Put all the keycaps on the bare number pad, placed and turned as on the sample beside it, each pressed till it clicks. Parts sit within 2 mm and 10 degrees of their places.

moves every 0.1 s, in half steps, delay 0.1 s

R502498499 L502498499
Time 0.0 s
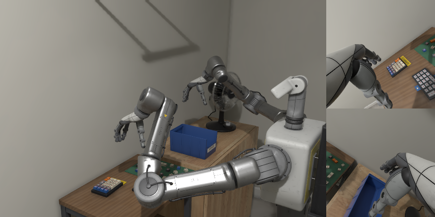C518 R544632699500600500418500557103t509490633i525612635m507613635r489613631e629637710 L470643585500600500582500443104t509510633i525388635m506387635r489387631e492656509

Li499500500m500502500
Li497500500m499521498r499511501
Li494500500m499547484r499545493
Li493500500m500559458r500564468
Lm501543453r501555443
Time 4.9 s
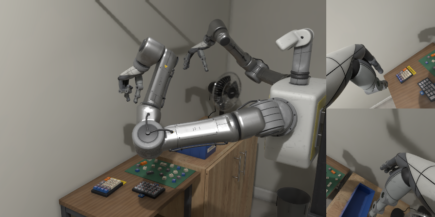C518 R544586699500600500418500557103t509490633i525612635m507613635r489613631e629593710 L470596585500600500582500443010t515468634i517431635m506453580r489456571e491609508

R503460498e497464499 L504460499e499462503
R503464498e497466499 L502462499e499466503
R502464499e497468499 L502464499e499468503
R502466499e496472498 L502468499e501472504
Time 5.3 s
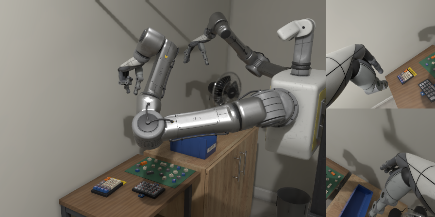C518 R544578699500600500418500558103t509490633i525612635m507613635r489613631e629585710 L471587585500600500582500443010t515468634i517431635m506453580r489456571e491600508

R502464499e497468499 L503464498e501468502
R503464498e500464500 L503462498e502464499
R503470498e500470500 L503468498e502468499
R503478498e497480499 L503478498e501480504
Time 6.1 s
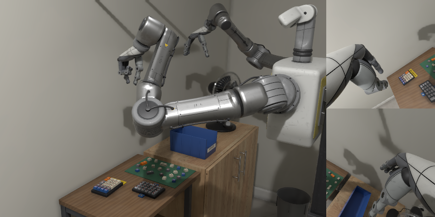C518 R544569699500600500418500557103t509490633i525612635m507613635r489613631e629574710 L470579585500600500582500443010t515468634i517431635m506453580r489456571e491590507

hold
R552496466501504502500e553468511 L539496472500496500500e503478457
R594496436500508500500e606430517 L574496449500494500500e510454410
R608494427500508500500e615414508 L588494440501494502500e516440404
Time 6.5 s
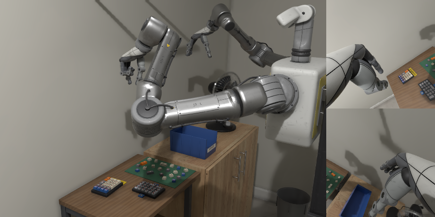C518 R550569695500600500419500559103t509490633i525612635m507613635r489613631e634571711 L475579582500600500583500444010t515468634i517431635m506453580r489456571e492588504

R590494437500506500500e593424496 L573494447500494500500e521444422
R549500466497504499500e553454494 L539500472e512466456
R512502492
L492504505
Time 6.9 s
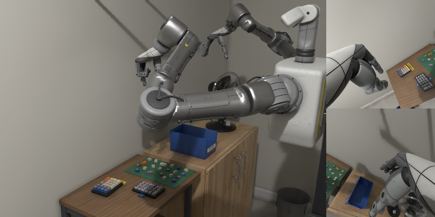C518 R566568684499600501422499563103t509490633i525612635m507613635r489613631e654556711 L488578573499600500585501447010t515468634i517431635m506453580r489456571e495577487

hold
hold
B504495500
B510485501
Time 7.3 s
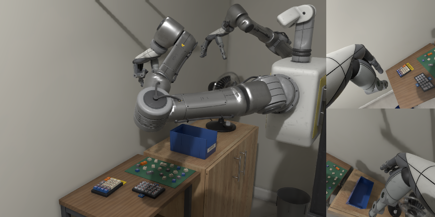C518 R564569685500600500422500563103t509490633i525612635m507613635r489613631e655556711 L486579574500600500585500447010t515468634i517431635m506453580r489456571e495577487

B517475502
B524466503
B530458503
B534453503
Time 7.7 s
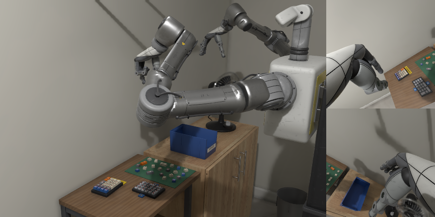C518 R564568699500600500422500562103t509490633i525612635m507613635r489613631e654556723 L486579587500600500585500447010t515468634i517431635m506453580r489456571e495577499

B536450503
B536449503
B535449504
B533452503
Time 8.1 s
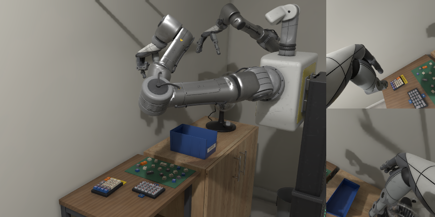C518 R562569725500600500421500561103t509490633i525612635m507613635r489613631e652556750 L486578613500600500586500448010t515468634i517431635m506453580r489456571e496577523

B530458503
B525466502
B518475502
B511485501
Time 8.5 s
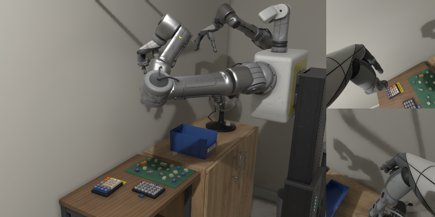C518 R561569747500600499420500561103t509490633i525612635m507613635r489613631e650556772 L485579634500600499586500449010t515468634i517431635m506453580r489456571e496577544

hold
hold
hold
hold
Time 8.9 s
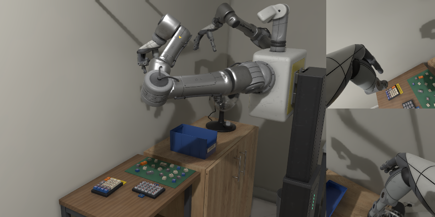C518 R561568748500600500420500560103t509490633i525612635m507613635r489613631e649555777 L485578635500600500586500449010t515468634i517431635m506453580r489456571e496577548

hold
hold
hold
hold
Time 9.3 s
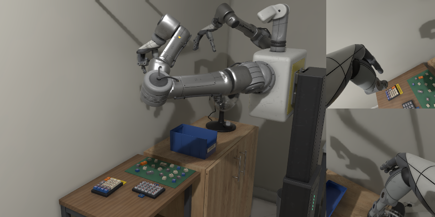C518 R560569749500600500420500560103t509490633i525612635m507613635r489613631e649556777 L485579636500600500586500449010t515468634i517431635m506453580r489456571e496577549

hold
hold
L500500500
L493508504499502498500
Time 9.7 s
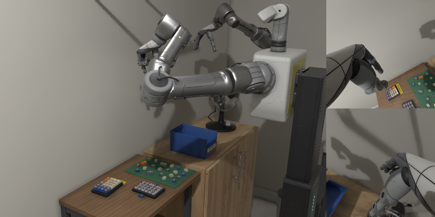C518 R560568748500600500420500560103t509490633i525612635m507613635r489613631e650556777 L485578635500600500586500449010t515468634i517431635m506453580r489456571e496577548

L476528507496508493500e495534519
L454556512492516486500e494566532
L434592515490522480500e499592536
L422630511488528477500e508614540
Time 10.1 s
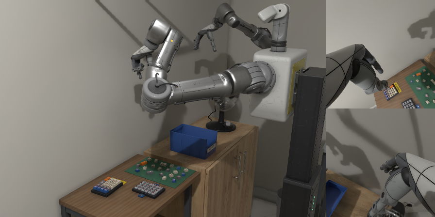C518 R560569748500600500420500560103t509490633i525612635m507613635r489613631e650556777 L476591638510599494579488440010t515468634i517431635m506453580r489456571e495589553

L421670502488530472500e521632541
L435706491487532471500e537642541
L459730479488532470500e551642537
L484736467491532470500e562632532
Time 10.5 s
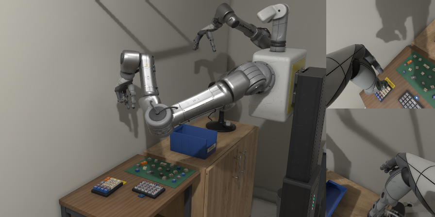C518 R560569748500600500420500560103t509490633i525612635m507613635r489613631e650556777 L463627637528594482561468427010t515468634i517431635m506453580r489456571e500611560

L509720461490528473500e563612527
L526684463494524478500e558588521
L532634471496518486500e547564516
L522574482498510492500e528534511
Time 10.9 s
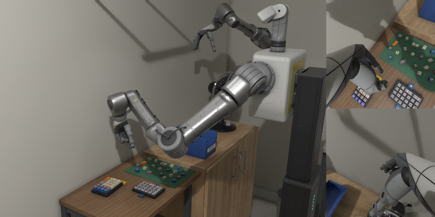C518 R560569748500600500420500560103t509490633i525612635m507613635r489613631e650556777 L466670629542586470537454419010t515468634i517431635m506453580r489456571e513635565

L512528493
L503504498
hold
hold
L502506508503512505500
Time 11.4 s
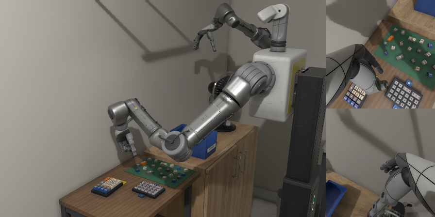C518 R560569748500600500420500560103t509490633i525612635m507613635r489613631e650556777 L467677627543585468534452419010t515468634i517431635m506453580r489456571e517640566

L506516517509528511500
L509530530517548516500
L511542538522564517500
L511548540528570515500
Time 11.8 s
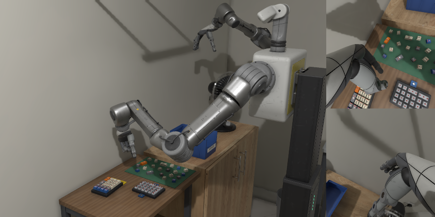C518 R560569748500600500420500560103t509490633i525612635m507613635r489613631e650556777 L468681631530589466519460410010t515468634i517431635m506453580r489456571e517641566

L509548541532572513500
L508550540532572511500
L507550538532570506500
L506544536532568502500
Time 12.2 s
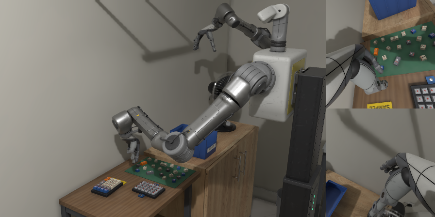C518 R560569748500600500420500560103t509490633i525612635m507613635r489613631e650556777 L468692641505597477471480406010t515468634i517431635m506453580r489456571e518642569

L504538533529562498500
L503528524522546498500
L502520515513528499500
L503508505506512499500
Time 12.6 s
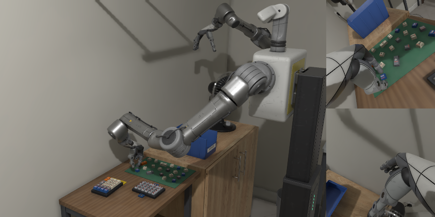C518 R560569748500600500420500560103t509490633i525612635m507613635r489613631e650556777 L469701649499600497433498426010t515468634i517431635m506453580r489456571e515640578

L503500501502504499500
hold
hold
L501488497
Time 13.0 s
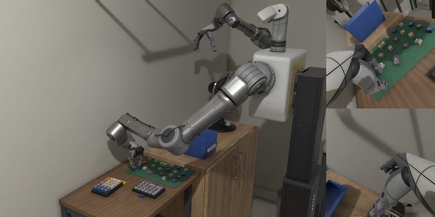C518 R560569748500600500420500560103t509490633i525612635m507613635r489613631e650556777 L469702650500600500429500430010t515468634i517431635m506453580r489456571e514639580

L497474502500494500500
L474456523500468500500
L451446542500442500500
L445446548500436500500
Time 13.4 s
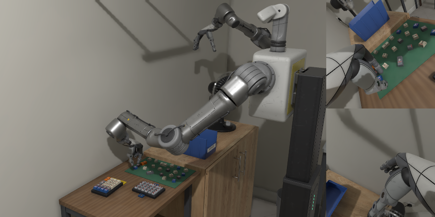C518 R560569748500600500420500560103t509490633i525612635m507613635r489613631e650556777 L466697652500600500436500423010t515468634i517431635m506453580r489456571e513639580

L455454542501446502500
L475472525501468502500
L493488507
hold
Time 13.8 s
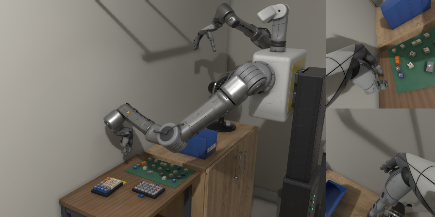C518 R560569749500600500420500560103t509490633i525612635m507613635r489613631e650556777 L457689660501600499469500405010t515468634i517431635m506453580r489456571e512638582

hold
L508506498501486502500
L515514498501468502500
L527526498500446500500e558558476
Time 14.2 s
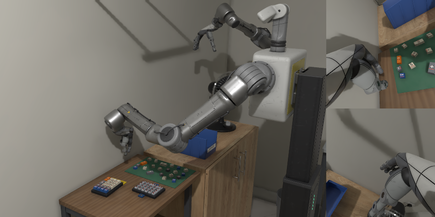C518 R560569748500600500420500560103t509490633i525612635m507613635r489613631e650556777 L457689660500600500473500404010t515468634i517431635m506453580r489456571e514639581

L536534497500428500500e582576480
L540538496501418502500e597580490
L538536497501418502500e603574507
L537532499501422502500
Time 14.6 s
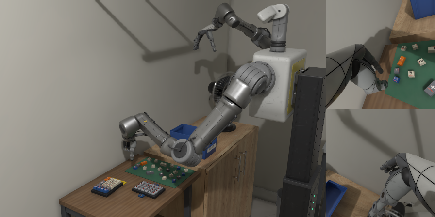C518 R560568748500600500420500560103t509490633i525612635m507613635r489613631e650556777 L464697660501600500530500405010t515468634i517431635m506453580r489456571e535658577

L535530500499428503500
L526524500499446503500
L516518499498466501500
L508512498
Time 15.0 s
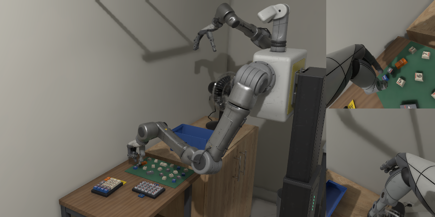C518 R560569749500600500420500560103t509490633i525612635m507613635r489613631e649556777 L470702660500600501568500426010t515468634i517431635m506453580r489456571e550665582

L503504498498496501500
hold
L501498497
hold
